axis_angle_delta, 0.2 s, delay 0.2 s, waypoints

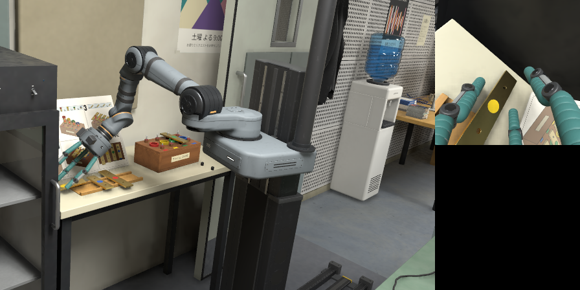R 545 -329 53, 73 7 -68, 67 11 73, 70. Base. Camera 944 1162 690, -54 -79 -30, -84 53 12

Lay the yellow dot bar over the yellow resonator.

position: -1.2 -1.1 -1.8; rotation: 0.72 0.53 0.44 2.0; gripper: 5.2
base: 0.0 0.0 0.0
